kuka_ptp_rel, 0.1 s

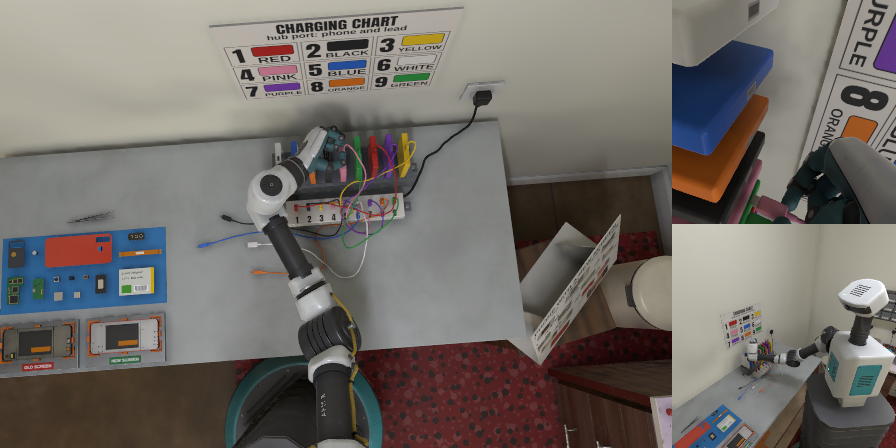R joints 30 27 57 -46 -76 14, 445 -636 1015, -56 -69 -46, 76 -65 4, 0, tips 19 37 106, 18 58 107, 6 45 63, -10 43 56, -22 42 51. Torso joints 430. Base. Camera 206 -383 2091, 13 -11 -99, -69 -72 -1

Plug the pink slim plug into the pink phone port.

PTP_REL {A1 2.20, A2 -0.61, A3 -3.66, A4 -1.45, A5 -0.92, A6 1.01}
